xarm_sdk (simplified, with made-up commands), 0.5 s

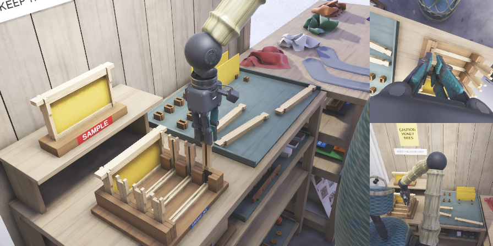R 537 62 1059, -1 1 -100, -1 100 1, 10. Base. Camera 83 707 1614, 53 -65 -55, -80 -60 -5
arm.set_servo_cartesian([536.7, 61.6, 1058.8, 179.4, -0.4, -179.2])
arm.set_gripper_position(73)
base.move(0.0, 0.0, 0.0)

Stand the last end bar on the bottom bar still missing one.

arm.set_servo_cartesian([536.9, 61.3, 1047.7, 179.5, -0.4, -179.2])
arm.set_gripper_position(0)
base.move(-0.1, 0.0, 0.0)
